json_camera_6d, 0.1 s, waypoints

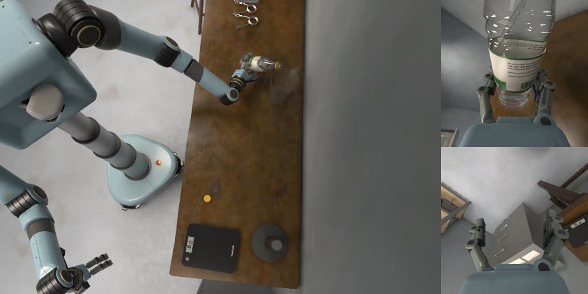R -442 434 977, 1 27 96, 77 -61 17, 104. L 151 -398 1285, 49 -80 36, 48 59 65, 55. Camera 1233, -1 -27 -96
{"right": {"position": [-0.442, 0.434, 0.977], "rotation": [-0.635, -0.741, 0.217, 0.772, -0.613, 0.166], "gripper": 0.104}, "left": {"position": [0.151, -0.398, 1.285], "rotation": [0.731, 0.147, -0.667, 0.477, 0.589, 0.653], "gripper": 0.055}}

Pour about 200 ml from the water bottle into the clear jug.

{"right": {"position": [-0.442, 0.435, 0.976], "rotation": [-0.635, -0.741, 0.218, 0.773, -0.613, 0.165], "gripper": 0.104}, "left": {"position": [0.146, -0.407, 1.271], "rotation": [0.796, 0.238, -0.556, 0.375, 0.526, 0.763], "gripper": 0.047}}
